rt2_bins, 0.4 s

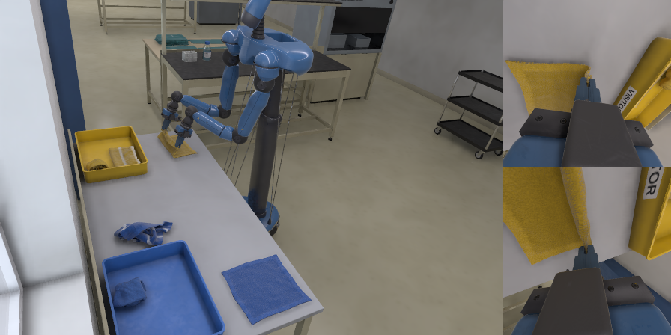R 485 -293 906, 40 4 -92, 91 9 40, 4. L 467 -57 904, 38 4 -93, 92 10 38, 4. Base. Camera 1051 1846 2045, -43 -73 -54, -89 44 11

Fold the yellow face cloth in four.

0 103 124 110 130 115 128 251 95 125 111 129 112 126 255 128 128 128
